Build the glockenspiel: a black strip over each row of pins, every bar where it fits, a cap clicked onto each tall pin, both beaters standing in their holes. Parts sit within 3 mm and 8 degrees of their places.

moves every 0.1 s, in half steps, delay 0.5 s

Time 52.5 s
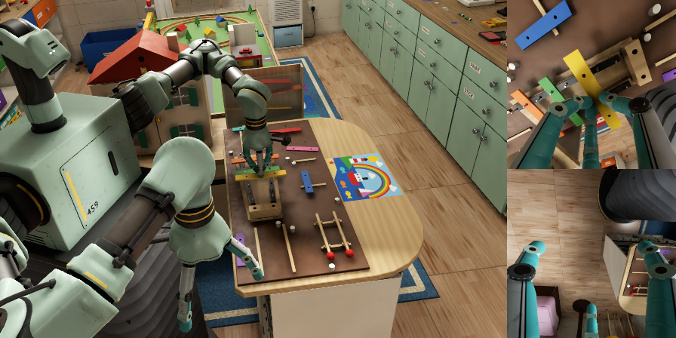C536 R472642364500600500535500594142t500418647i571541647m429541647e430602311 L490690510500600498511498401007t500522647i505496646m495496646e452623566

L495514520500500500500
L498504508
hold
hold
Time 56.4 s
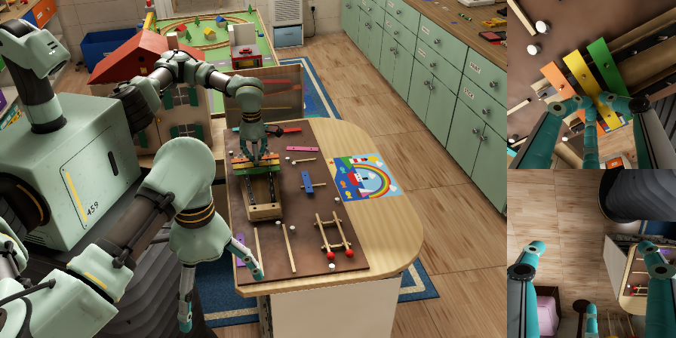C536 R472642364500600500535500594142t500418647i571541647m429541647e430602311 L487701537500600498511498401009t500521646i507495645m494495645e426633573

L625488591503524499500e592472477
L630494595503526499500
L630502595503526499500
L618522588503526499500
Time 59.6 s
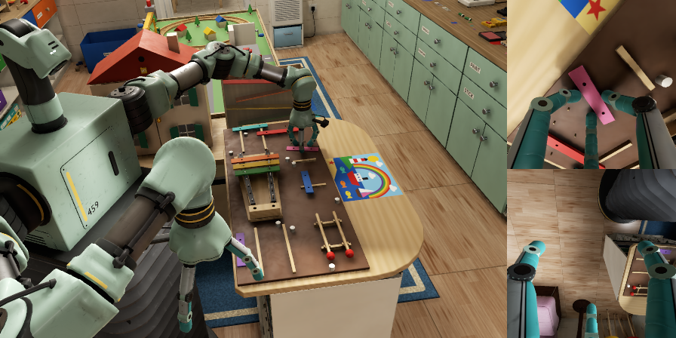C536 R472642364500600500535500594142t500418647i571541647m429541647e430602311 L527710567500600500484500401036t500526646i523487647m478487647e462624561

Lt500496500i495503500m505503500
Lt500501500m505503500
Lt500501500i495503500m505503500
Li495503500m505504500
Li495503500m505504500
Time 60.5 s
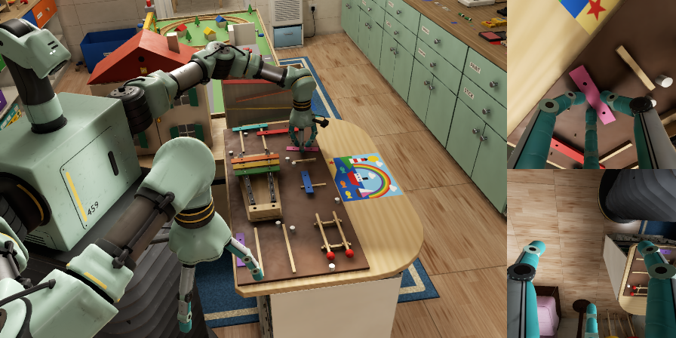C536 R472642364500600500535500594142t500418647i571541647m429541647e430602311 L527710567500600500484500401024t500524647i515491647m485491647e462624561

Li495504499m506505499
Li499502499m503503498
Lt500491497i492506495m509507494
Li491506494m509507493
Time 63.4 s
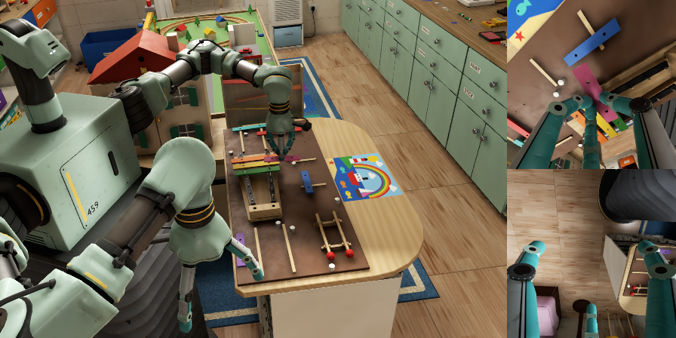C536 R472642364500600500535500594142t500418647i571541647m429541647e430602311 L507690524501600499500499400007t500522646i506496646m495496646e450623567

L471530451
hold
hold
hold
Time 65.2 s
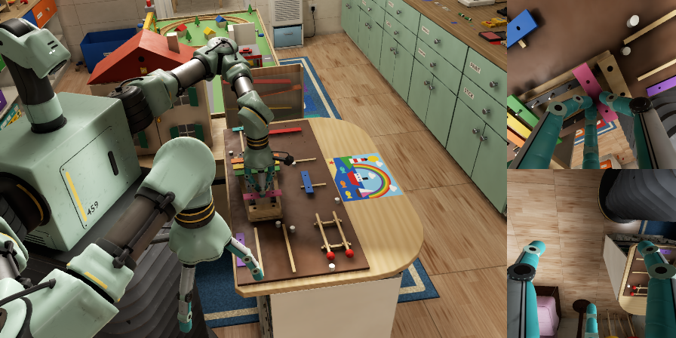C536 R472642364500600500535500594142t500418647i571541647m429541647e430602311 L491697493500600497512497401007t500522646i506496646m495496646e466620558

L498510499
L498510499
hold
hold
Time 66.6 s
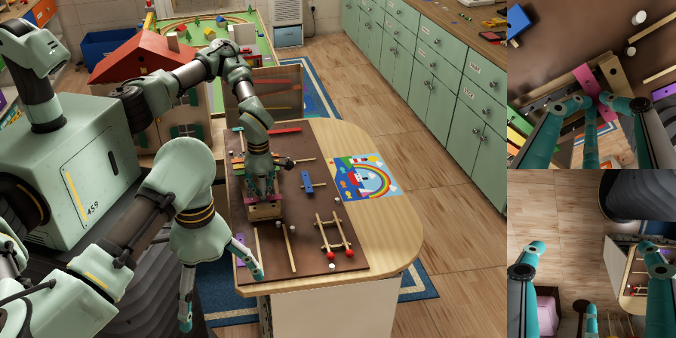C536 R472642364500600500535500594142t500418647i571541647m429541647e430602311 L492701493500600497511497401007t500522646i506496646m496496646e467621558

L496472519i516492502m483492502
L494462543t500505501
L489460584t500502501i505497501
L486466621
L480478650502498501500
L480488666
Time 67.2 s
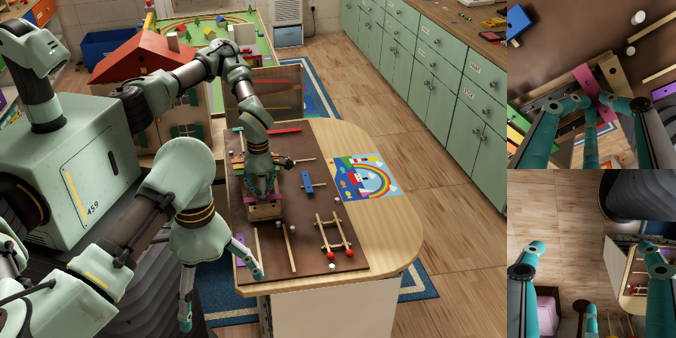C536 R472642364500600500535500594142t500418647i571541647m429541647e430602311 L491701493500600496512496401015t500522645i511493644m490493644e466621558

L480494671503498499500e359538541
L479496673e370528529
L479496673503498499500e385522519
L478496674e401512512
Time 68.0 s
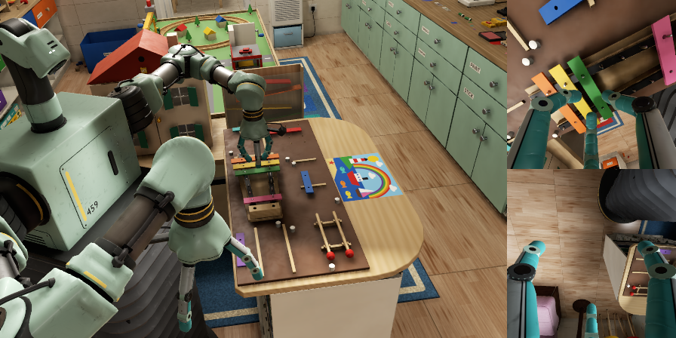C536 R472642364500600500535500594142t500418647i571541647m429541647e430602311 L488694530501600497513497401036t500526647i522487646m478487646e431629573

L480498675504498500500e490488501
L479504673e504492500
L480514666e519494499
L482530651e538502499
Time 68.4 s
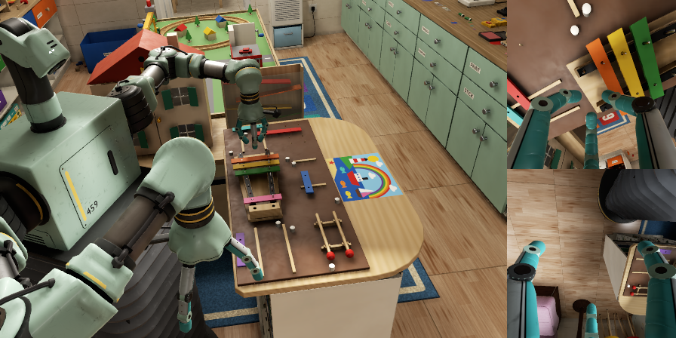C536 R472642364500600500535500594142t500418647i571541647m429541647e430602311 L485694557500600498514498401036t500526647i522487646m478487646e417630575

L485542614e536510498
L490546573e530516496
L495536536
hold
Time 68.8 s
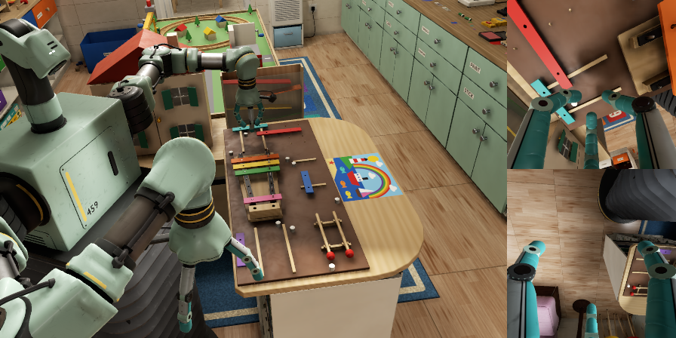C536 R472642364500600500535500594142t500418647i571541647m429541647e430602311 L483695584500600498515498401036t500526647i522487646m478487646e413628575

L498506503
hold
hold
hold
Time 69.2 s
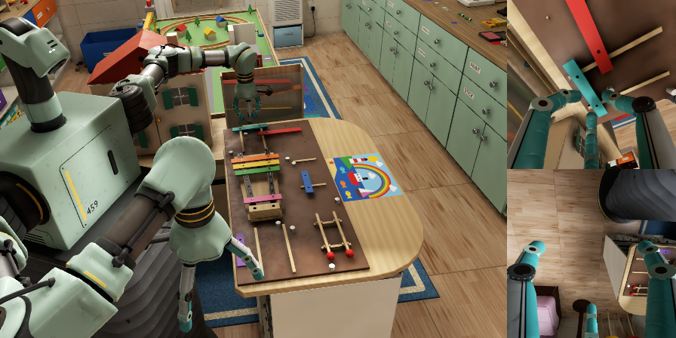C536 R472642364500600500535500594142t500418647i571541647m429541647e430602311 L480700605500600499515499401036t500526647i522487646m478487646e418629575

hold
hold
L498506499
L498518499
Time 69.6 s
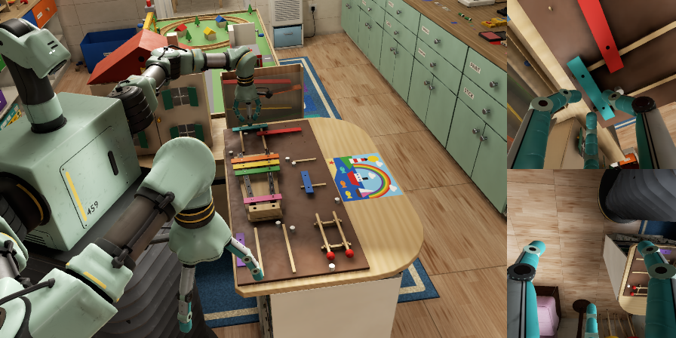C536 R472642364500600500535500594142t500418647i571541647m429541647e430602311 L480703607500600500515500401036t500526647i522487646m478487646e419630574

L498526499
L498526499
L498518499
hold
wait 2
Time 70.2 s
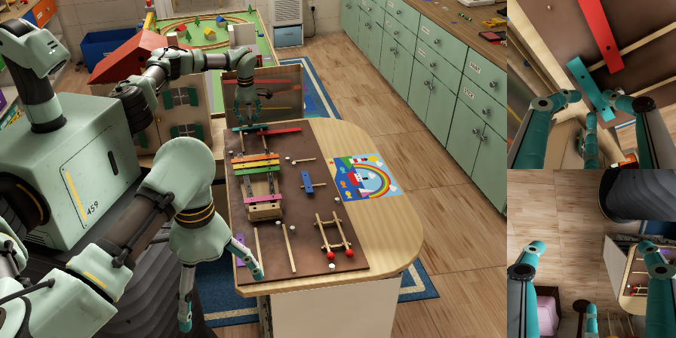C536 R472642364500600500535500594142t500418647i571541647m429541647e430602311 L480705607500600500515500401036t500526647i522487646m478487646e419631574

hold
Lt500494500i496502500m504502500
hold
Lt500494500i496502500m504502500
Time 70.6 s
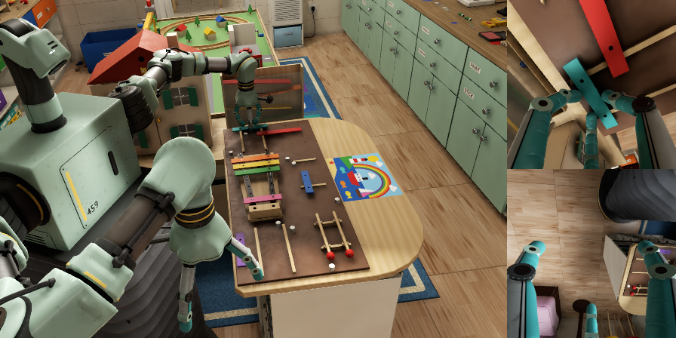C536 R472642364500600500535500594142t500418647i571541647m429541647e430602311 L480708607500600500515500401036t500526647i522487646m478487646e420632574

Lt500500499i496503500m504503500
Li496503500m504503500
Li496503500m505503500
Li495503500m505503500
Li495503499m505504499
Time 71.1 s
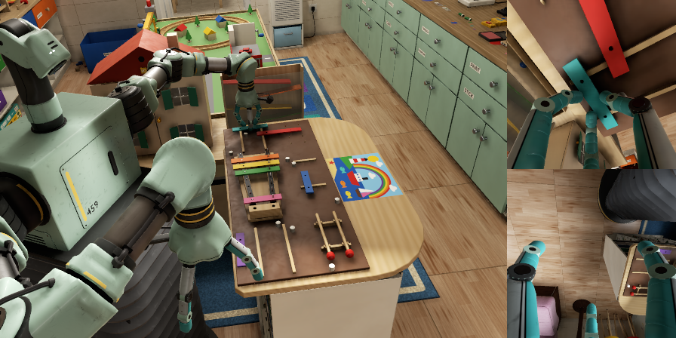C536 R472642364500600500535500594142t500418647i571541647m429541647e430602311 L480708606500600500515500401029t500523647i519488647m480488647e420632574

Lt500500501i495504499m505504499
Li495504499m505504499
Lm505504500
Lt500499499i496504500m505504500
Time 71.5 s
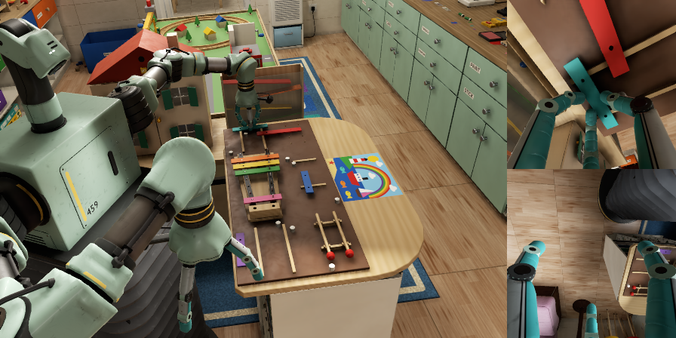C536 R472642364500600500535500594142t500418647i571541647m429541647e430602311 L480708607500600500515500401025t500524646i516490647m484490647e420632574

Li496504500m505504499
Li495504500m506505499
Li495504499m506505499
Lt500494498i494504496m506505496
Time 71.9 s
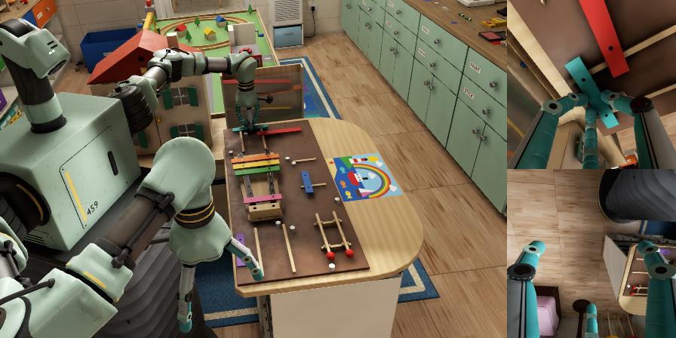C536 R472642364500600500535500594142t500418647i571541647m429541647e430602311 L480708607500600500515500401019t500525648i511492647m489492647e420632574

Lt500492497i493505494m507506494
Lt500491497i492505494m508506494
Lt500494498i491505495m508506495
Lt500493498i490506495m510506494
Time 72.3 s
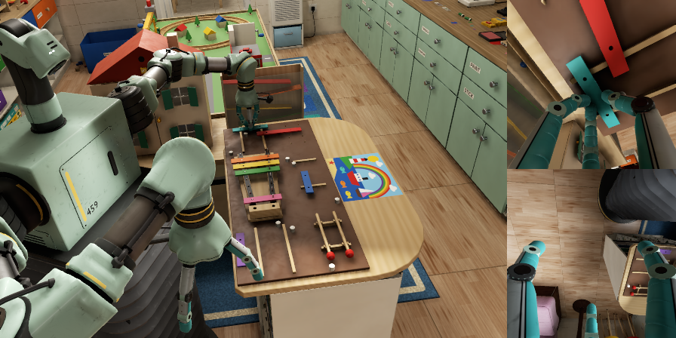C536 R472642364500600500535500594142t500418647i571541647m429541647e430602311 L480708607500600500515500401014t500526647i508494648m493494648e420632574

Lt500492498i489507494m511507494
Lt500491497i489507493m512508492
Lt500490497i488508492m513509492
Lt500490496i487509491m514509490
Lt500489495i486509490m515510489
L497488498t500488495i485510489m516510489
L498466496t500487494i484511488m516511488
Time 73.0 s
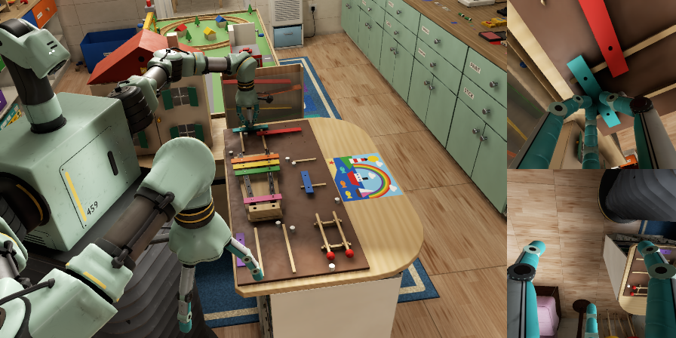C536 R472642364500600500535500594142t500418647i571541647m429541647e430602311 L480708606500600499515499401008t500522646i506495646m494495647e420632574

L500436479t500486494i483511488m517511487
L502408453t500485493i482511487m518511486e475472504
L505402415t500484493i481512486m519512486e466474503
L507414379t500483492i480512485m520512485e468480503
L509440355t500482492i479513484m521513484e478488501
L511464340500502500500t500481491i478513483m522513483e488498500
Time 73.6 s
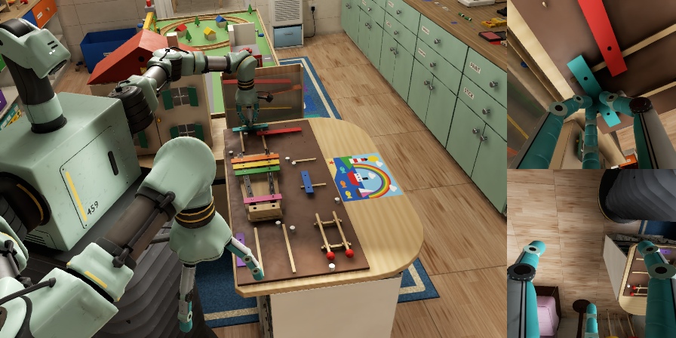C536 R472642364500600500535500594142t500418647i571541647m429541647e430602311 L480706606500600500515500401008t500522646i506496646m495496646e420631574

L512480334i477514482m522514482e507506500
L512490331500504500500t500480490i477514481m523514481e519510499
L512494331t500479489i476515480m524515479e538508499
L511496329m525515479e555508497
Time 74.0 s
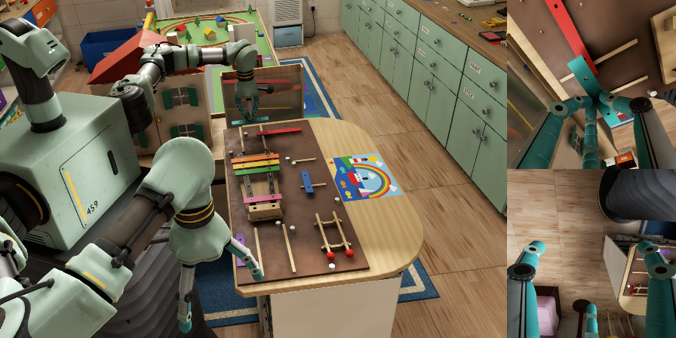C536 R472642364500600500535500594142t500418647i571541647m429541647e430602311 L482693593500600500515500401008t500522646i506496646m495496646e414627575

L511498329497502501500e573504494
L511500329497504501500e586502492
L511502333e600492486
L510510342e611488479
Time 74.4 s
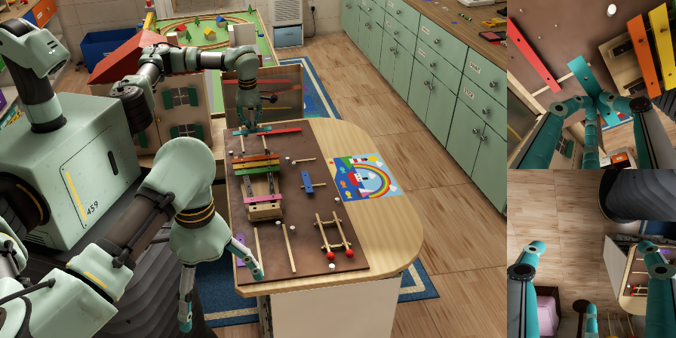C536 R472642364500600500535500594142t500418647i571541647m429541647e430602311 L484690568500600501513501401007t500522646i505496646m495496646e413627575

L508518366e604486477
L504530401e585490477
L500530440
hold
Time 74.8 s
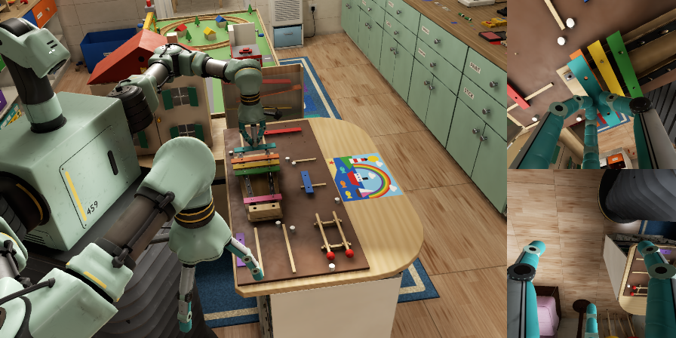C536 R472642364500600500535500594142t500418647i571541647m429541647e430602311 L486690545500600501512501401007t500522646i505496646m495496646e422628574

L497508489
hold
hold
hold
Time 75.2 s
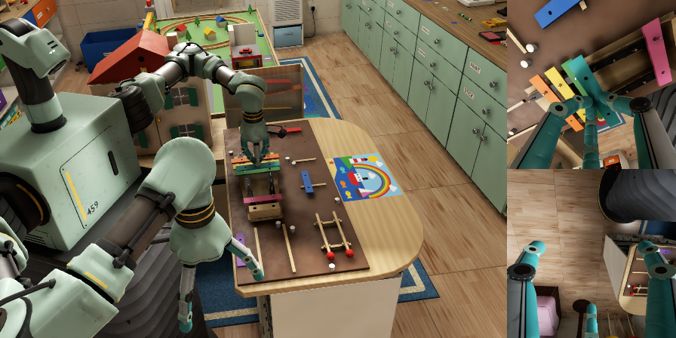C536 R472642364500600500535500594142t500418647i571541647m429541647e430602311 L489693521500600501511501401007t500522646i505496646m495496646e438626571

hold
hold
L500498500
hold
hold
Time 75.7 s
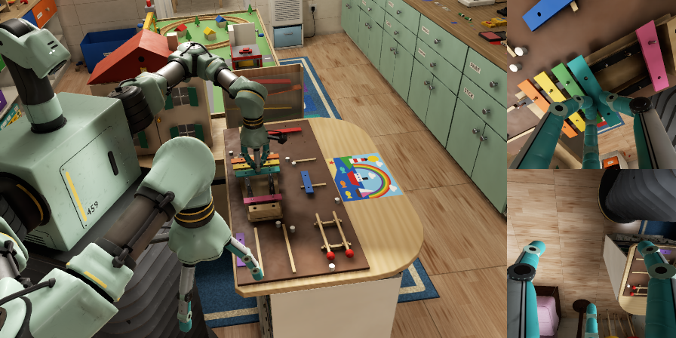C536 R472642364500600500535500594142t500418647i571541647m429541647e430602311 L488696519500600500511500401007t500522646i505496646m495496646e441626570

L498496499
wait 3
L496498500
L496502500500502500500
L496506500
L497508501
L498510499
L498510499
L498510499
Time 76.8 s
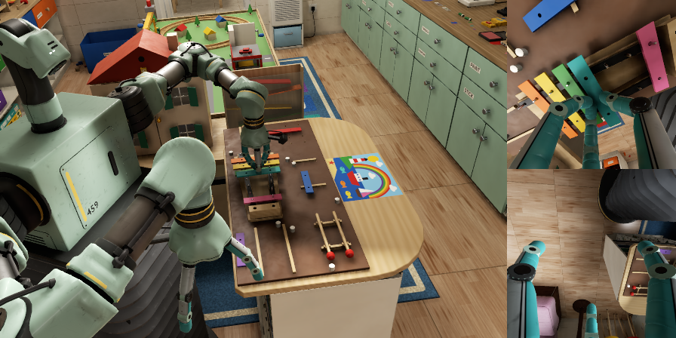C536 R472642364500600500535500594142t500418647i571541647m429541647e430602311 L489696519500600500511500401007t500522646i505496646m495496646e441626570

L498510499
L498510499501500498500
L498510499
L496510500
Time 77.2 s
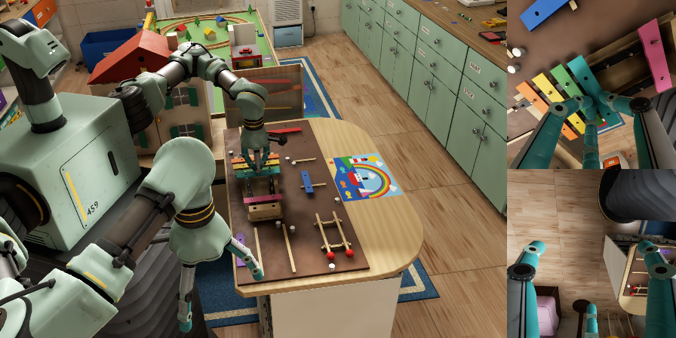C536 R472642364500600500535500594142t500418647i571541647m429541647e430602311 L489697519500600500510500401007t500522646i505496646m495496646e441626570

L496508500
hold
hold
hold
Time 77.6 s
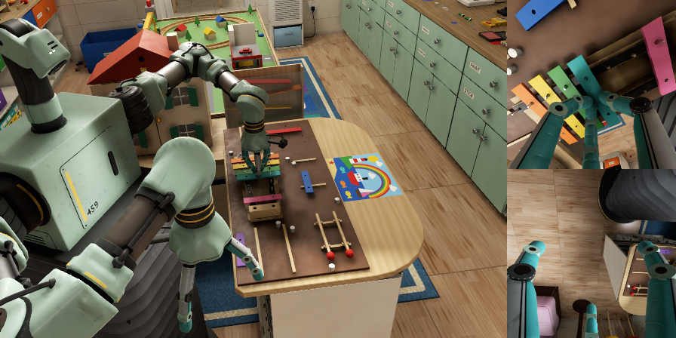C536 R472642364500600500535500594142t500418647i571541647m429541647e430602311 L489699519500600500510500401007t500522646i505496646m495496646e442626570

L498498499t500479490m524515480
L498496499t500484493i485510487m515510487
L498492499t500495498i502499497m498500497
L499486502t500502500i515492500m485492500
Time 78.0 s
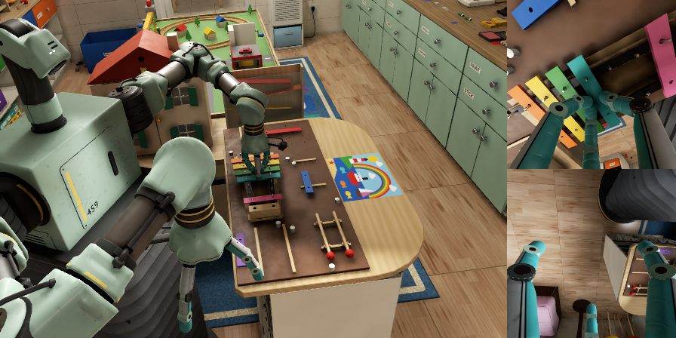C536 R472642364500600500535500594142t500418647i571541647m429541647e430602311 L489701519500600500510500401007t500522646i505496646m495496646e442626570

L502470513t500503501i516492502m484491502
L506458534t500504500m486493502
L516456572500500500500t500502500
L526466607
L532478636i501499500e449508512
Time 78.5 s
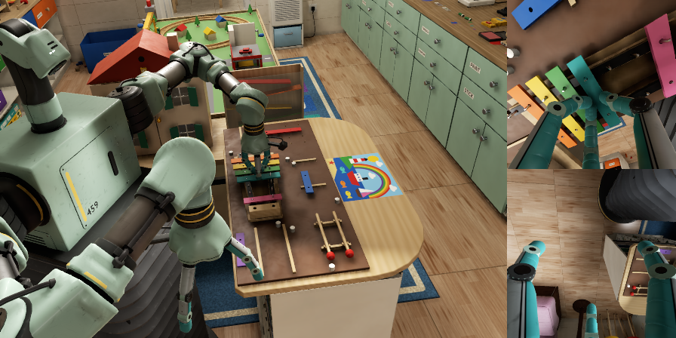C536 R472642364500600500535500594142t500418647i571541647m429541647e430602311 L489701519500600500510500401009t500522646i507495644m494496645e442626570

L537488653e460506509
L538494658e474504506
L539496661502500501500e490502501
L539496661
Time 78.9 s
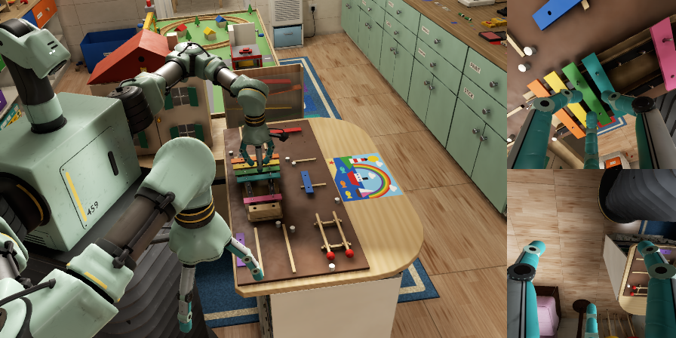C536 R472642364500600500535500594142t500418647i571541647m429541647e430602311 L490696526500600500510500401034t500525646i521488647m478488646e439626571

L539496661
L539498661502500501500
L539500661
L536516650500500500500
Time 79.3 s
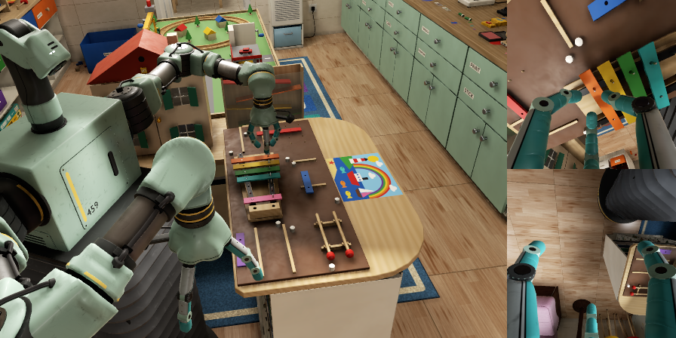C536 R472642364500600500535500594142t500418647i571541647m429541647e430602311 L496694549500600499510500401035t500526646i522487647m478488646e431627573

L532534634
L521546595
L513548558
L505534528504500498500
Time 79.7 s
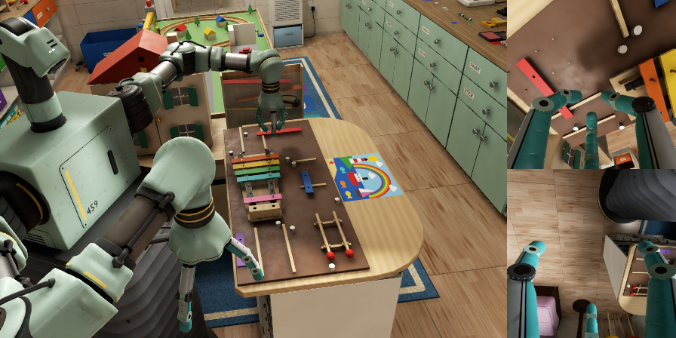C536 R472642364500600500535500594142t500418647i571541647m429541647e430602311 L503694574499600499511500401035t500526646i522487647m478488646e432626573

hold
hold
L498500499
hold
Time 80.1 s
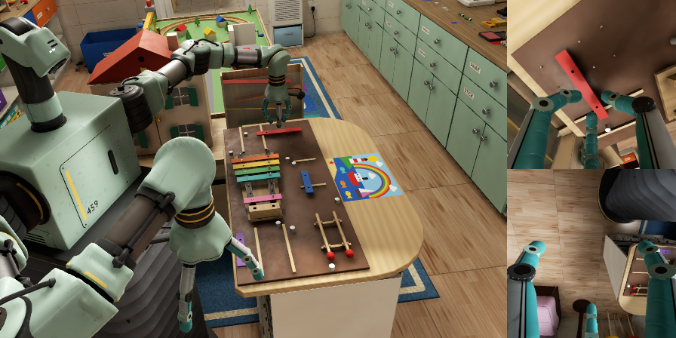C536 R472642364500600500535500594142t500418647i571541647m429541647e430602311 L507699593498600498511498401035t500526646i522487647m478488646e443624570

hold
L497508498
L494518499
L492526498
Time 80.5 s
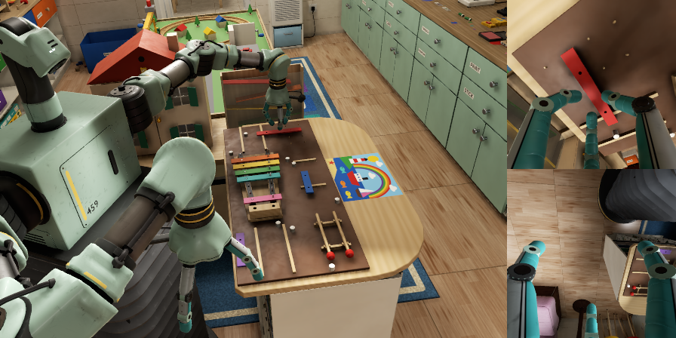C536 R472642364500600500535500594142t500418647i571541647m429541647e430602311 L508703596499600499511500401035t500526646i522487647m478488646e447625568

L494526499
L497518498
hold
hold
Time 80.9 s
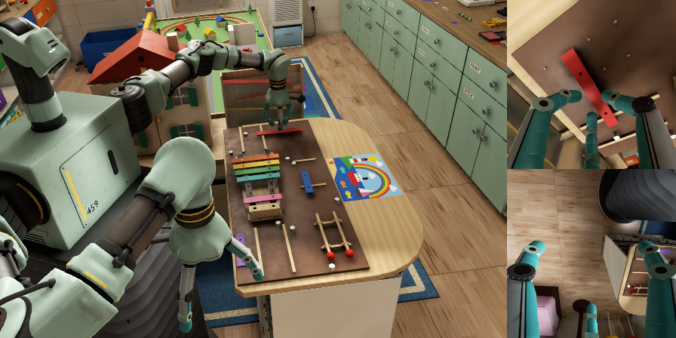C536 R472642364500600500535500594142t500418647i571541647m429541647e430602311 L508704596499600500511500401035t500526646i522487647m478488646e447625568

hold
hold
hold
hold
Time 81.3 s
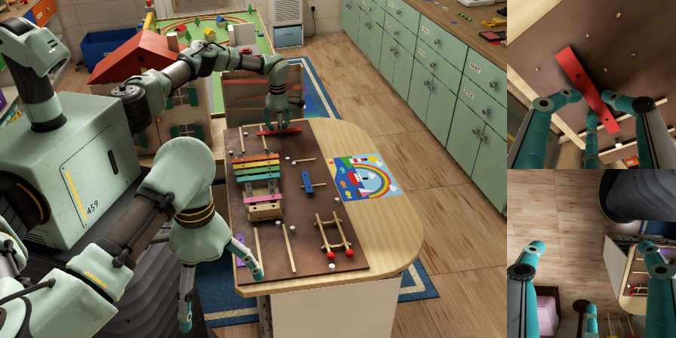C536 R472642364500600500535500594142t500418647i571541647m429541647e430602311 L508709596499600500511500401035t500526646i522487647m478488646e448625568

hold
L496496495
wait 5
Lt500496500i496503500m504502500
hold
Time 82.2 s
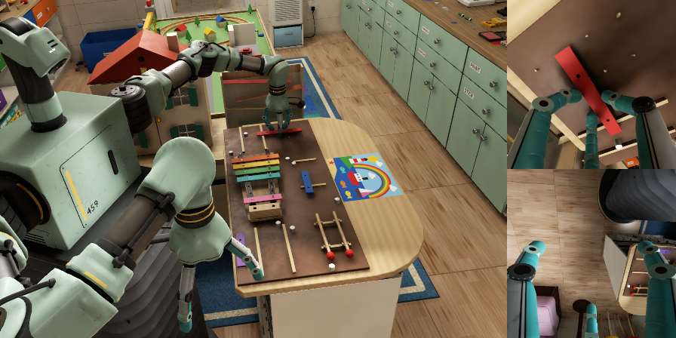C536 R472642364500600500535500594142t500418647i571541647m429541647e430602311 L508709596499600500511500401035t500526646i522487647m478488646e448625568

Lt500496500i495503500m504502500
Lt500501500i495503500m504503500
Li495504500m505503500
Li494504499
Li494504499m505503499
Li494504499m505504499
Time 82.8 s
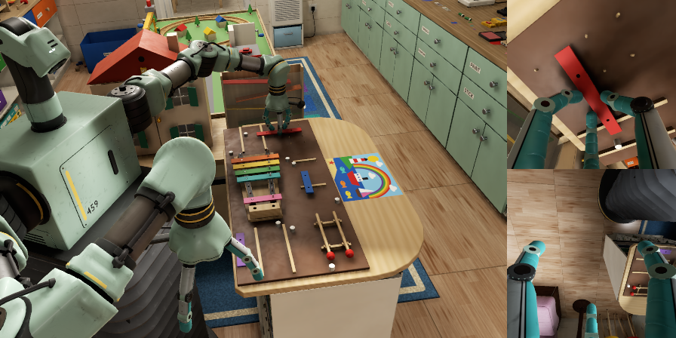C536 R472642364500600500535500594142t500418647i571541647m429541647e430602311 L508709596499600500511500401032t500524647i520488647m479488647e448625568

Li495504499m505504499
Li495505499
Li495505499m505503499
Li495505499m504503500
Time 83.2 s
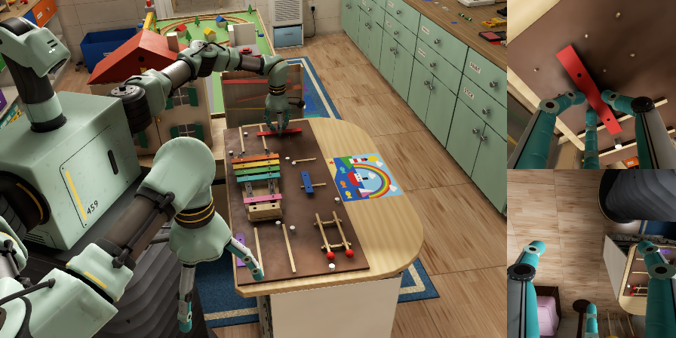C536 R472642364500600500535500594142t500418647i571541647m429541647e430602311 L508709596499600500511500401027t500525647i516490648m483490647e448625568

Li494505499m504503500
Li494505499m504504500
Lm505504499
Li497504498m502503499
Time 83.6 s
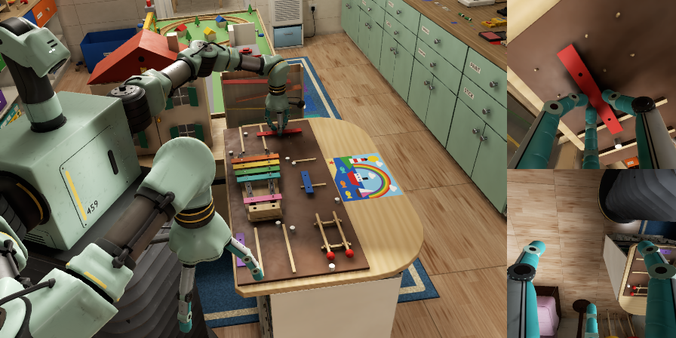C536 R472642364500600500535500594142t500418647i571541647m429541647e430602311 L508709596499600500511500401020t500527647i511492647m488492647e448625568

Lt500491497i491508493m508506494
hold
Li491507494
L498498499m507505496
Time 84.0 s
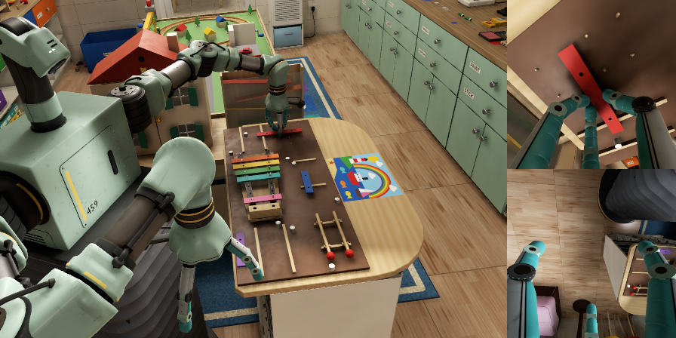C536 R472642364500600500535500594142t500418647i571541647m429541647e430602311 L508709596499600500511500401016t500528648i508494649m491494648e448625568

hold
L497498501
hold
L496498502
L496500502t500495498i491505495m508504496
L497498505t500494498i490506494m509505495
L497498505t500493497i489506493m510505494
L497498505t500492497i488507492m511505493
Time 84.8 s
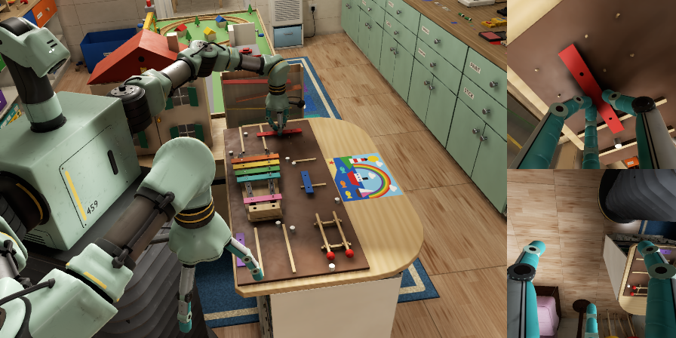C536 R472642364500600500535500594142t500418647i571541647m429541647e430602311 L508709596499600500511500401012t500526647i505495647m493495646e448625568

L497498505t500490497i487507492m512506493
Lt500489496i486507491m513506492
L497498505i485508491m514506492
Lt500487495i484508490m515507491
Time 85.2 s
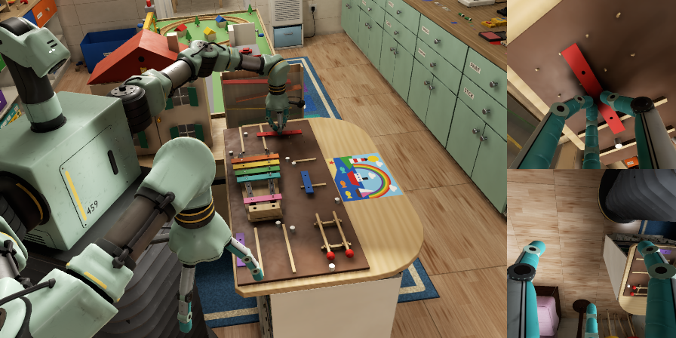C536 R472642364500600500535500594142t500418647i571541647m429541647e430602311 L508709596499600499511499401008t500523646i505497647m493497646e449625568

Li483509489m516507490
L495498504t500485494i482509487m517508489
Lt500484493i481510486m518508488
Lm519509487
